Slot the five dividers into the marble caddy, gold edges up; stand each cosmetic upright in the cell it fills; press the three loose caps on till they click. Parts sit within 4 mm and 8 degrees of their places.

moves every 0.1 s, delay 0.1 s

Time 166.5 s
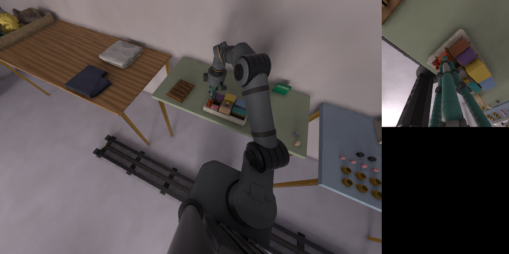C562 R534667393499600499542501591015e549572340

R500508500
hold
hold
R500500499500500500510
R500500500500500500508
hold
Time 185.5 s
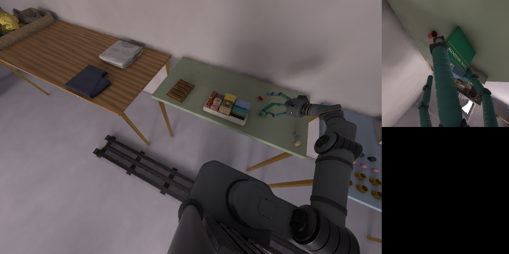C562 R625669381454560565535580451119e627609286

hold
hold
R500489500e499498497
R500479500500499499460e498491498
R500475499502495493460e497484500
R499477500504490487460
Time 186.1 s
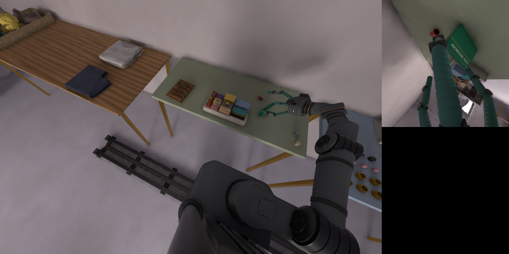C563 R625666381454560565535580451120e626607285

R499484500504484481460
R501490500505480477460
R501495499505479476460
R501497499505478477466
R500498499504477478500
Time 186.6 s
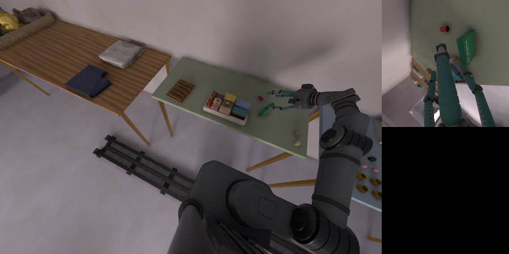C563 R625656380459571558574563475081e624599287

R501498500504476478500
R501499500504475479500
R500499499503475479500
R501499499502475480500
R500500499501474481500
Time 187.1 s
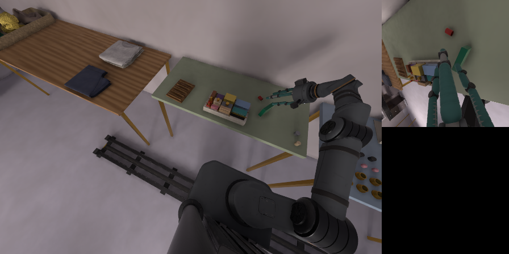C562 R626655380467582547594527519056e622594293

R501500500501473482500
R500501499501472483500
R501500499500472483500e494494515
R501500499499472483500
R500501499499471485500
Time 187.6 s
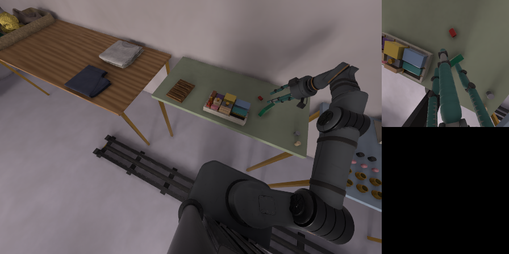C562 R626655379475591534576496565056e619590301

R500502499498471486500
R501501499498470486500
R500502499497470487500
R500502499496470488500e491497516
R501503500496469489500
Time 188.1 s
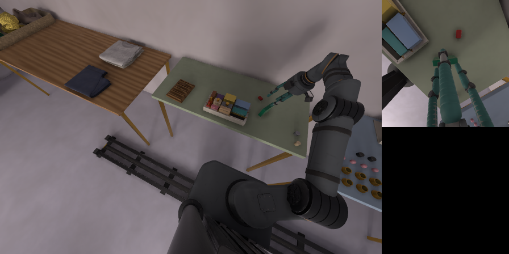C562 R626656379485597520526484595056e615586309

R501505500495469490500
R501507499495469491500
R500509499494470492500
R501511499494471493500
R500515500495478495500
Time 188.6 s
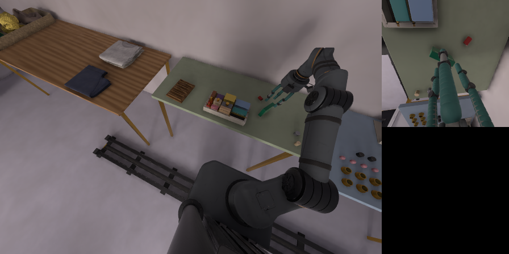C562 R627659378495600506466493594056e611585318

R501517499497485496500e496511507
R500511499498492498500
hold
R499500501
hold
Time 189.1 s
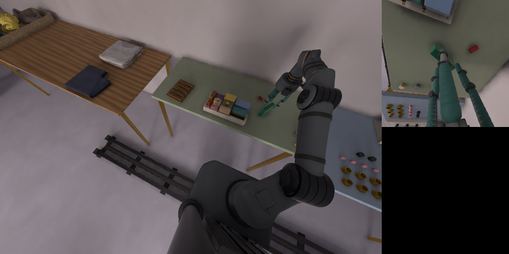C562 R627665378500600499443501582056e609588322

R500500500501502500500
R501499500501508500500
R501498499500516500500
R501497499500523500500
R500497500500528500500
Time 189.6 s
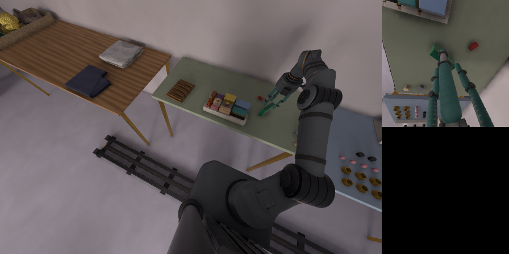C562 R627665378500600500451500587056e609588322

R500497499500531500500
R501497499500532500500e501504499
R501496499500532500500
R501496498500532500500
R501497499500532500500
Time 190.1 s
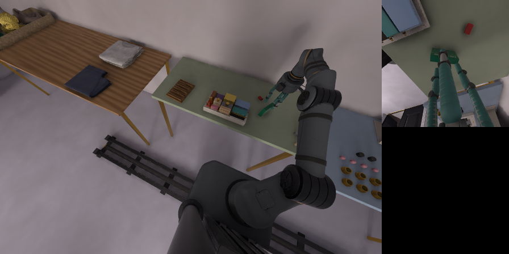C562 R627663377500600500510500599056e609589321

R501497499500532500500e501505499
R500497499500532500500
R500496499500532500500
R501496499500532500500
R501497499500531501500
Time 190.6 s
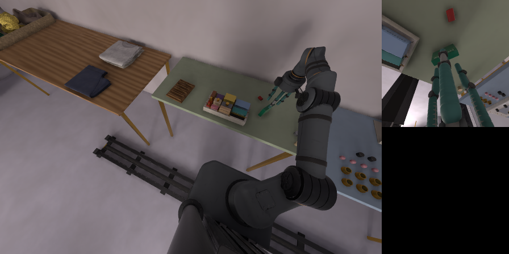C562 R628661377500600499566500575056e609590321

R501497499500532501500e502505499
R501497499500532500500
R501497499500532500500
R501497499500532500500
R501498498500532500500e502507501
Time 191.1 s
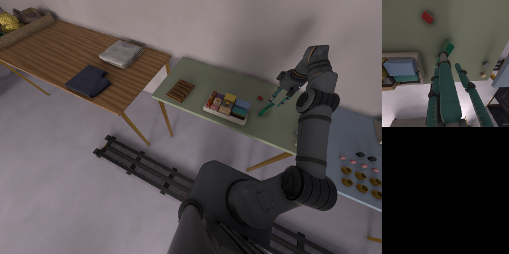C562 R628659376500600500597501525056e610592321

R501499499500532500500
R501500499500532500500
R500501499500531500500
R500501499500531500500e500501498
R501502499500532500500
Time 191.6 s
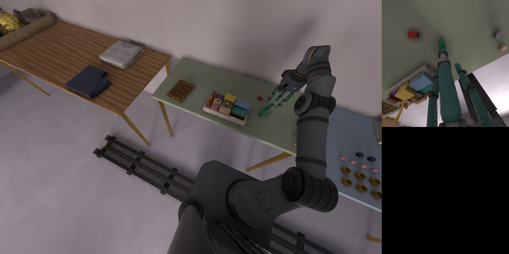C562 R629659376500600500594500465056e611596321

R501505499500531500500
R501509499500529500500e501504498
R501513499500523500500e501505498
R500515500500515500500
R499511500500507500500
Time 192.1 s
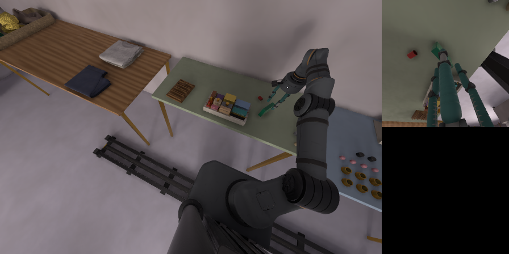C562 R629662375500600499564500423056e611597320

hold
hold
hold
R500503501
R499506501
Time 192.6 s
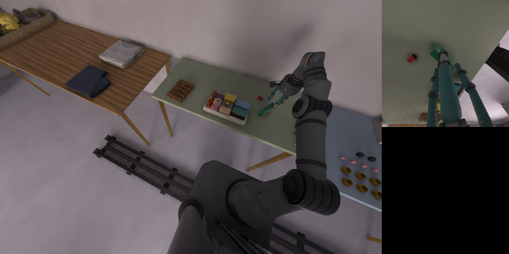C562 R629665375499600499556500417056e611599320

R499509500
R500510500e500503499
R500510500e500501499
R500510500e500500498
R500507500
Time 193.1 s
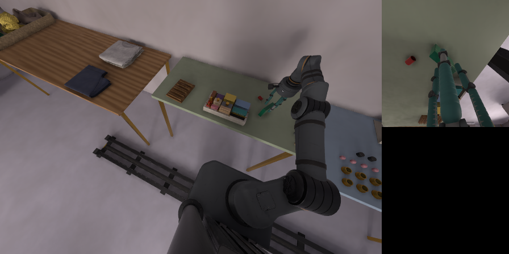C562 R629670375499600499556500417056e611601320

R500503500501499500473
R500501501
R501501500500500500500
hold
hold
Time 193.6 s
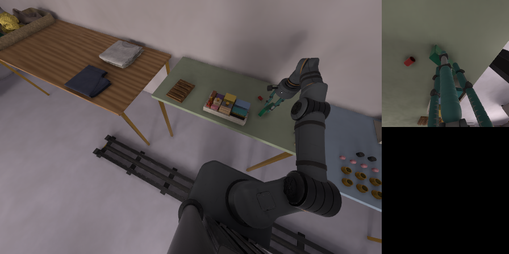C562 R629672375499600500557500418044e611601319

hold
R500491500
R498480500500501500492
R492468498500504500500
R485462495500508500500
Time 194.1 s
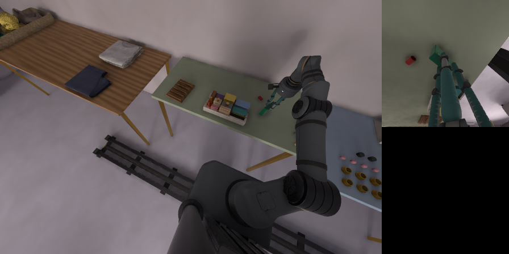C563 R628668375499600500556500417035e611598319

R475463493500514500500
R466467491499519501500e483485490
R459474488499523501500
R455479487499525500504
R453484487499526500500
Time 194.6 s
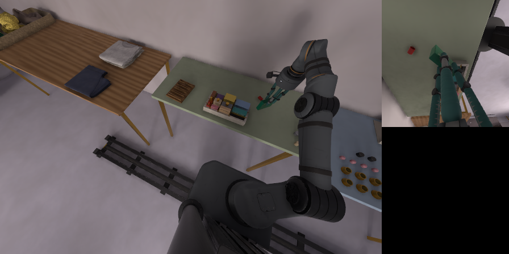C563 R614650371499600501530501405035e603589314

R452488487499526501500
R452491487499527501500
R452494487500527501500e474498489
R454500487500525500500e474501488
R458507488499523500500e476505491
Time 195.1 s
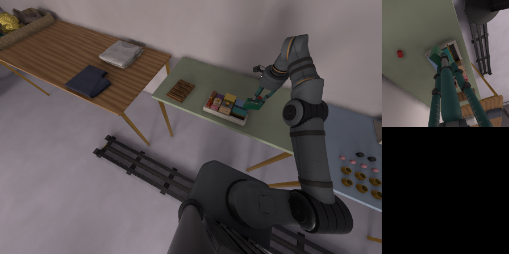C562 R588644364500600501481501402035e589587307

R471513492499516501500e484507494
R486516497500508501500e493507495
R495512498500503501500
R499504499
hold
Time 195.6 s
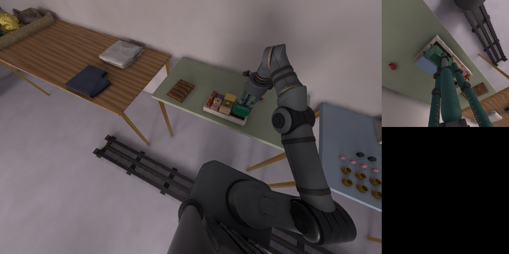C562 R575649360500600500457500410035e581590304

hold
R500503500
R500507500501500499500
R500513500
R500517499e499505494
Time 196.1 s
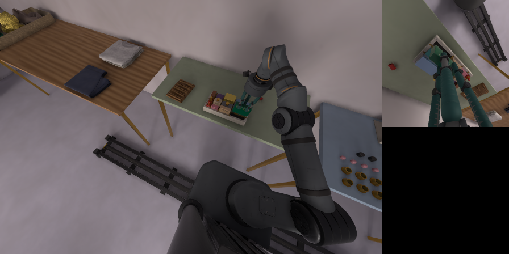C563 R575651360500600500457500410035e581591303

R500520500
R500519500
R500516500
R500512500
R500513500
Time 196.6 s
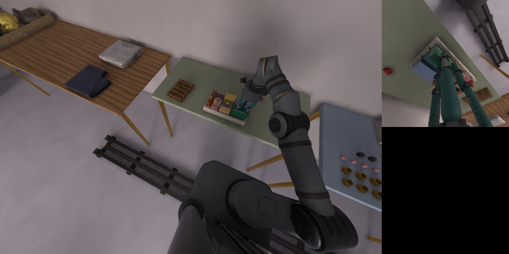C562 R575660360501600501457501410035e581596302

R500514500
R501516500
R500514500
R500509500
hold
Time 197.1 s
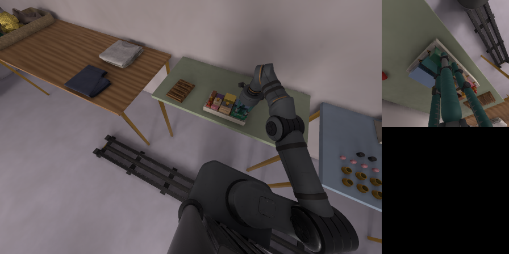C562 R575668360500600501457501410035e580601301

hold
hold
R500500500500500500511
hold
hold
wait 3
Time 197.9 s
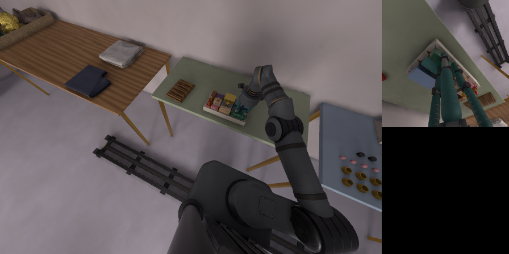C562 R575669360500600501457501410035e580601301

hold
hold
hold
hold
R500490500
R502480499500499500503
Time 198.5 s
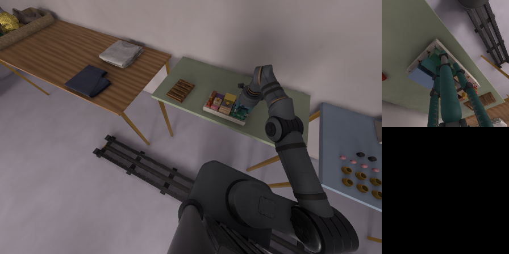C562 R575669360500600501457501410046e580601301

R510473497501495501500
R521473494501489502500
R535481490501483502500
R545493488501479503500
R549501487502477503500
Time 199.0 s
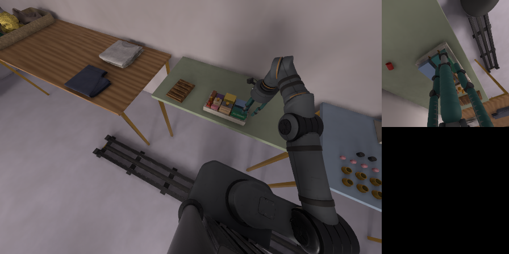C562 R587657357497600503476502403049e586592298

R549505488503476503500
R549508487503476503500
R548510487503476502500
R548511488503477502500
R548510488504477502500e531506492
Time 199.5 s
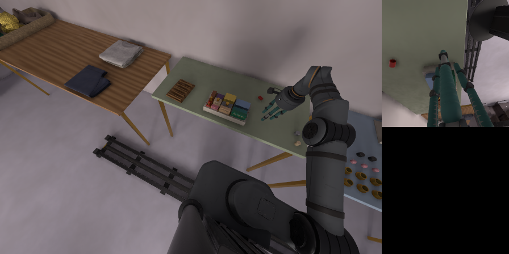C562 R613661350490599505520507402049e602590290

R548510488505476502500
R548511487505476502500
R548511487505477502500
R548511487505477501500
R547511488506477501500
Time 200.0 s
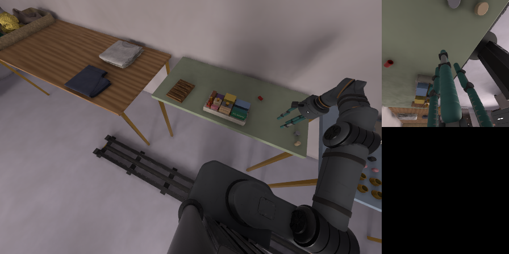C562 R640667343482598508559517421049e620592287

R547513488506477501500e533513499
R545515488506479501500
R541516489506481500500
R531516492505486500500
R519514495503491499500
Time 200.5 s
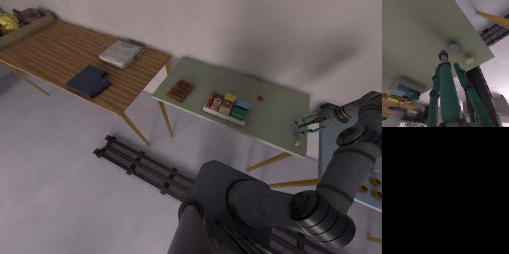C562 R663675337476596511584526453049e638598287

R509508498
R503502500501499499500
hold
hold
R500503500
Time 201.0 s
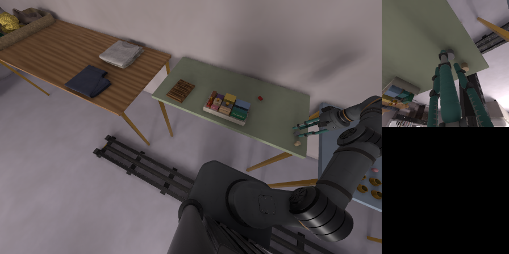C562 R667678336475596511587527458049e642601288

R500506500499500499500
R500509500
R500510500500500500500
R500511500
R500510500
